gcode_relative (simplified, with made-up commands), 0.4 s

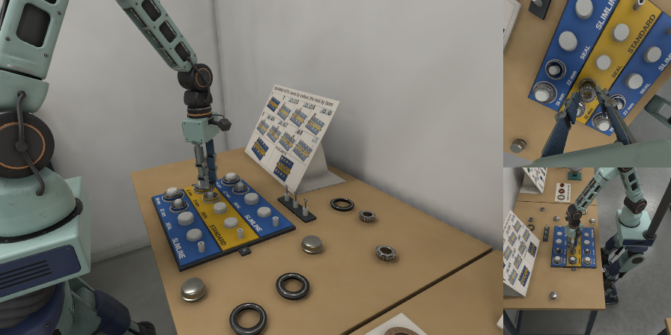R 404 163 70, 0 0 -100, -71 -70 0, 39. Base. Camera 188 -591 435, 39 83 -40, 89 -45 -6

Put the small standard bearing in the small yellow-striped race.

G91 G1 X-0.5 Y-2.0 Z-5.3 A0.0 B0.0 C0.0 S29.1
